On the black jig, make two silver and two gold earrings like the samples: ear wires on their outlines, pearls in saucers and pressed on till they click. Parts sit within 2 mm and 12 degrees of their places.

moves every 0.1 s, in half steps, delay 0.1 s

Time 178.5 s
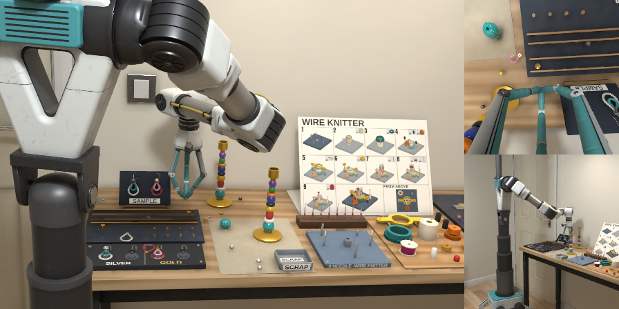C519 R479667633500600501407500536000t500494699i506503700m495503700e523588553

R461490395498408501500
R461490395498406501500
R461490395497406499500
R461492395497406499500
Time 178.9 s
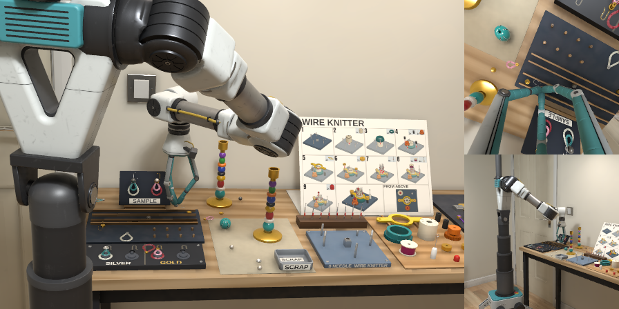C519 R472666615500600501402500480000t500494699i506503700m495503700e533588545

R461492395497408499500
R462494397498408501500
R462494397500408500500
R461494395500408500500
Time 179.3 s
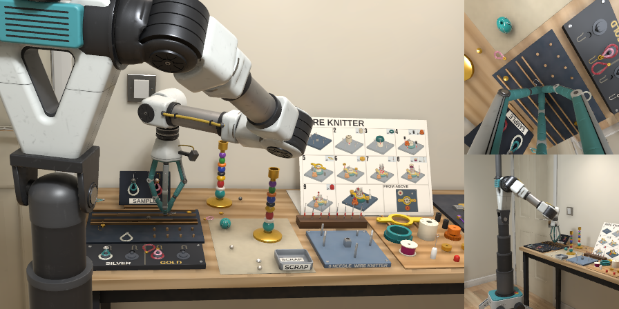C519 R467665601500600500420500440000t500494699i506503700m495503700e537587542

R461496395500408500500
R461496395498406501500
R462498397498406501500
R462498397498406501500
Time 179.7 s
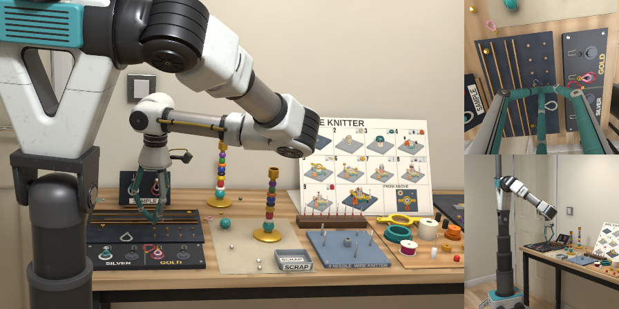C519 R461665585500600501459501409000t500494699i506503700m495503700e541585540

R462498397500408500500m502499499
R462500401500412500500
R466506408497420499500
R473520432497440499500
